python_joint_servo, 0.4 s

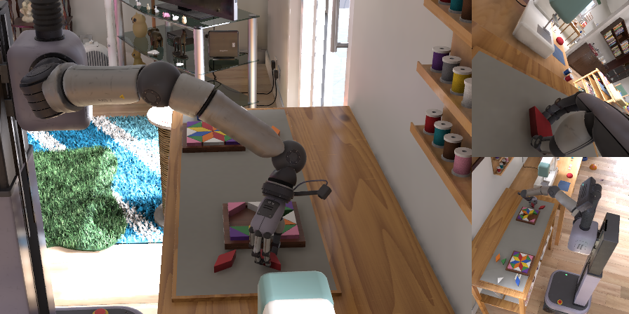R joints 109 27 10 53 124 76 -52, 523 -430 27, -1 0 -100, -57 -82 0, 26, tips 12 17 105, 20 56 106, 5 56 106, -8 33 55. Torso joints 715. Base. Camera 407 -1634 839, 4 90 -44, 100 -5 -1
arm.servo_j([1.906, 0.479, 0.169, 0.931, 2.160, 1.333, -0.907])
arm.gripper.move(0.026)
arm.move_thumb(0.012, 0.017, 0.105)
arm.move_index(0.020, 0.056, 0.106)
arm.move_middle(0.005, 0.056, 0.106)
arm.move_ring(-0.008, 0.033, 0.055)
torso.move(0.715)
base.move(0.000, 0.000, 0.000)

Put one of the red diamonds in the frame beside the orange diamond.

arm.servo_j([1.920, 0.480, 0.167, 0.939, 2.159, 1.339, -0.908])
arm.gripper.move(0.010)
arm.move_thumb(0.014, 0.027, 0.103)
arm.move_index(0.019, 0.053, 0.104)
arm.move_middle(0.005, 0.052, 0.104)
arm.move_ring(-0.008, 0.033, 0.052)
